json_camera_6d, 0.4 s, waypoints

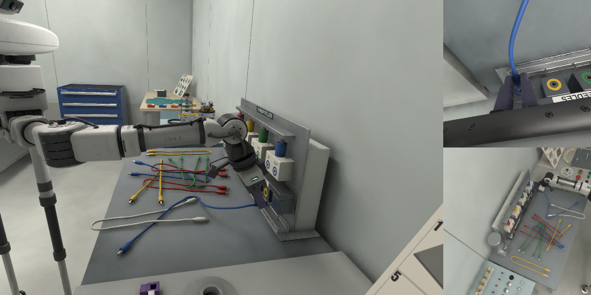R 103 146 683, 36 85 38, -22 -32 92, 13. Base. Camera 1240, 5 -95 -32
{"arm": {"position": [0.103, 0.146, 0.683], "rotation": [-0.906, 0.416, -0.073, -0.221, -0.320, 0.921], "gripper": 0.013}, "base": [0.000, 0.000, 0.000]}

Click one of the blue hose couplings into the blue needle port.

{"arm": {"position": [0.111, 0.147, 0.685], "rotation": [-0.906, 0.417, -0.074, -0.222, -0.319, 0.921], "gripper": 0.000}, "base": [0.000, 0.000, 0.000]}
